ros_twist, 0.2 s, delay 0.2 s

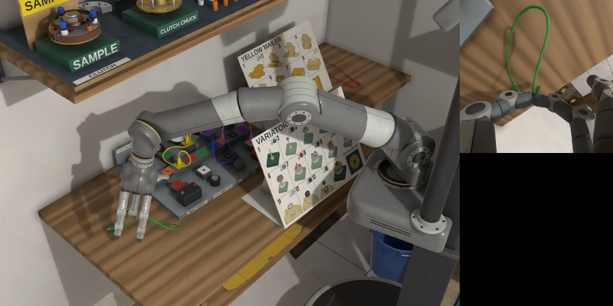R 691 450 980, 16 21 -97, -52 85 10, 0, tips 0 -18 158, 30 94 176, 0 2 160, -30 95 176. Base. Camera -122 1311 2116, 39 -68 -63, -87 -49 -1

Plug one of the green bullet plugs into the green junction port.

twist: {linear: {x: -0.087, y: 0.007, z: -0.078}, angular: {x: -0.06, y: 0.08, z: 0.39}}
gripper: {position: 0.000}
thumb: {thumb_x: 0.000, thumb_y: 0.000, thumb_z: 0.000}
index: {index_x: 0.000, index_y: 0.000, index_z: 0.000}
middle: {middle_x: 0.000, middle_y: 0.000, middle_z: 0.000}
ring: {ring_x: 0.000, ring_y: 0.000, ring_z: 0.000}
cmd_vel: {linear: {x: 0.000, y: 0.000}, angular: {z: 0.00}}
